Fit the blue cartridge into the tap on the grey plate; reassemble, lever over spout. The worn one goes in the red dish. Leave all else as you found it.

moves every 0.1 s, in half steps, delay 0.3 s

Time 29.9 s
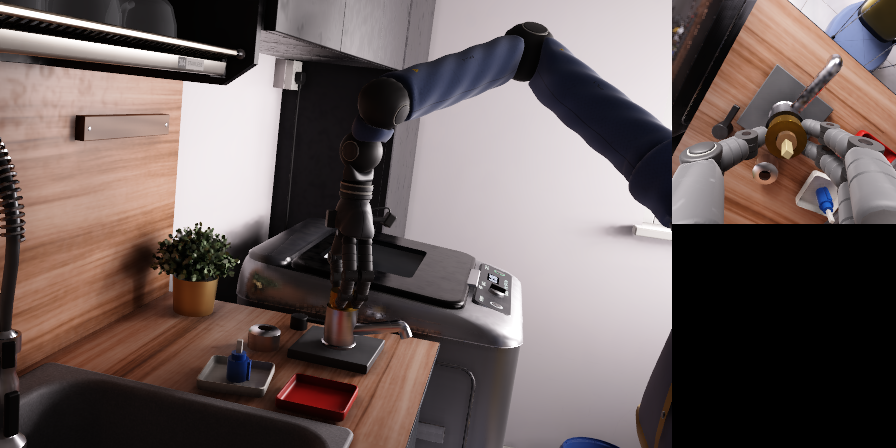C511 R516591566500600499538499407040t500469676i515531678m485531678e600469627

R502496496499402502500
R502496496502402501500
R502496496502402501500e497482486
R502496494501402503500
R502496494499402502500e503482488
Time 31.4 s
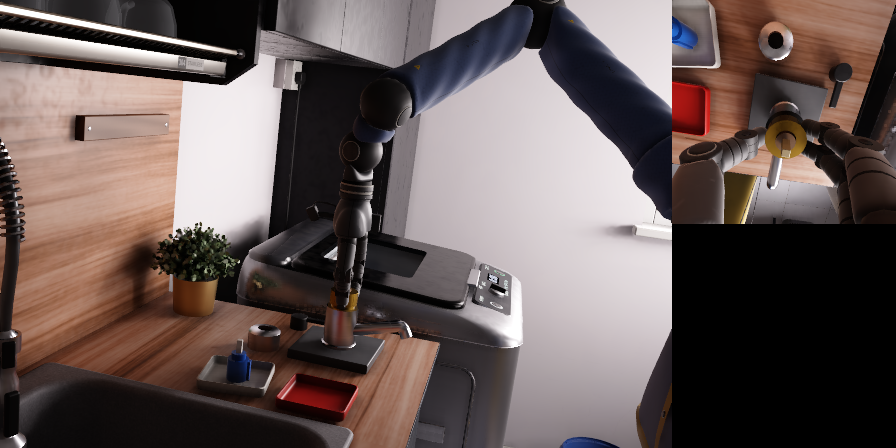C511 R516591565501600501505499600040t500469676i515531678m485531678e599453615

R503496499500430500500t500507498i500494499m500494499e504508510
R503496499499458502500t500499500i500501500m500501500e504530528
R501496498498494499500t500498500i500502500m500502500e499544539
R502496496498528499500t500497500i500503500m500503500e495556543
R500498496500564500500t500496500i500504500m500504500e494556541
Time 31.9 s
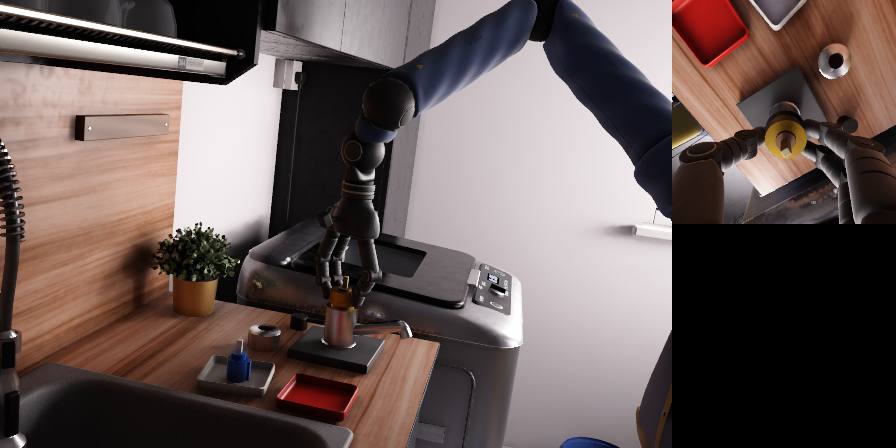C511 R516591565500600501435499576042t500468676i515532678m485532678e600449613

R500498496500588500500t500495500i500505500m500505500
R500496496500596500500m500503500
R499496497501596498500i500502500e495522513
R499498497501596498500
R499498497500598500500e497520512
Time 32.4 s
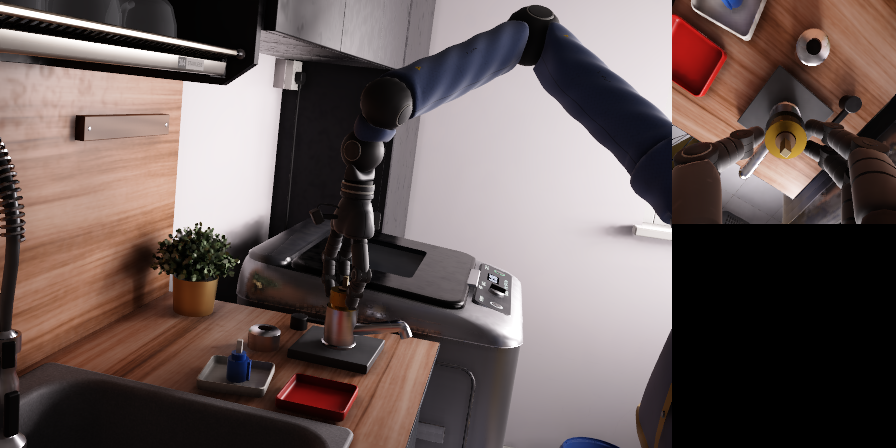C511 R516591565500600500476500597053t500462676i515537678m485537678e600461622

R501498498500598500500
R501496498500596500500e499520513
R500498500500598500500
R500498500500598500500e499520513
R501498498500596500500
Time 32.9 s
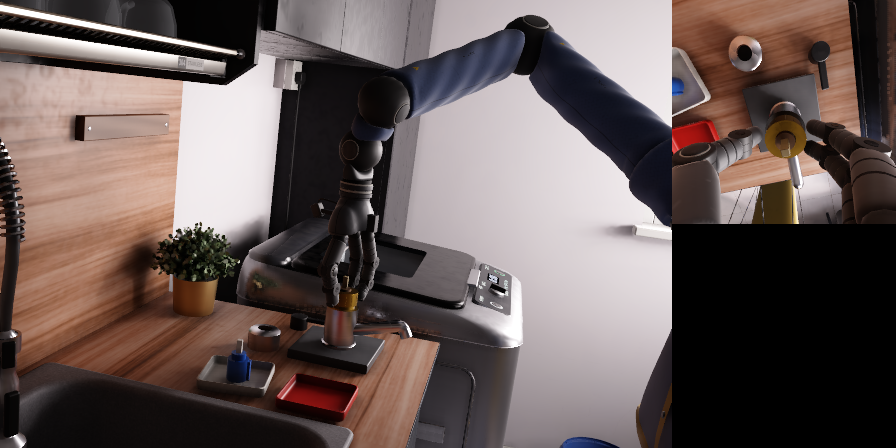C511 R516591565501600500561499579055t500461676i515538678m485538678e599466625

R501496498500596500500e501520513
R503498499498596499500
R503496499500596500500e500518511
R503498499501598498500
R502496496500598500500e499516508
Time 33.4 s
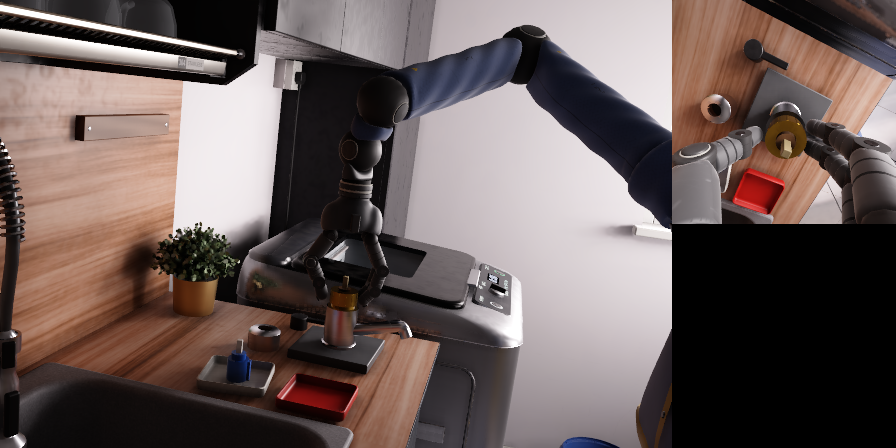C511 R515591566500600500600500502055t500461676i515538678m485538678e599470627

R503498499500598500500
R503496499500598500500e502516510
R503498499498596499500
R503498497498596499500
R503498497501598498500e499516508
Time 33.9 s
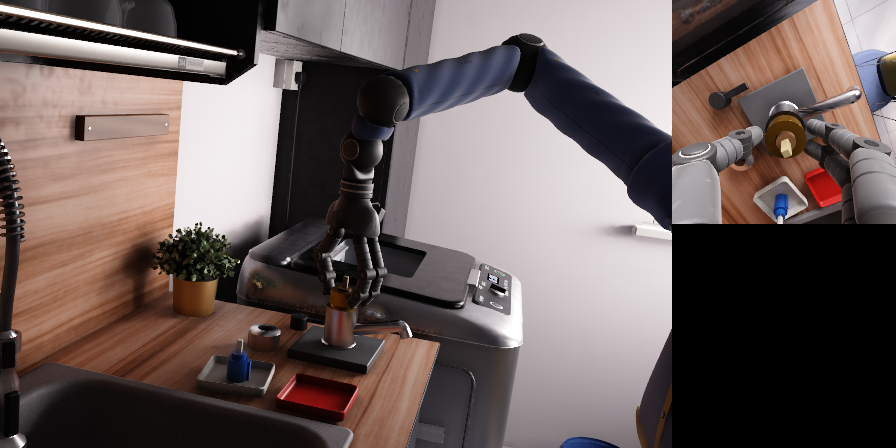C511 R516591566500600500563500423055t500461676i515538678m485538678e599474630

R503498497501596498500
R503496497500596500500e501514507
R503496497500598500500
R503496497500598500500e499514508
R503498497500598500500
